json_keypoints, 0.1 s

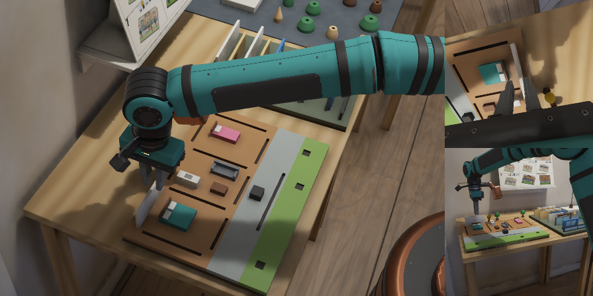R 855 62 857, 0 0 -100, 95 -31 0, 18. Camera 702 811 1830, 2 -66 -75, -99 -9 5
{"arm": {"points": [854.6, 62.1, 977.1, 837.1, 68.1, 857.0, 873.2, 56.5, 857.2]}}

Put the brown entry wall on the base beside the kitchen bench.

{"arm": {"points": [823.9, 16.1, 992.8, 806.2, 22.3, 872.8, 842.3, 10.7, 872.8]}}
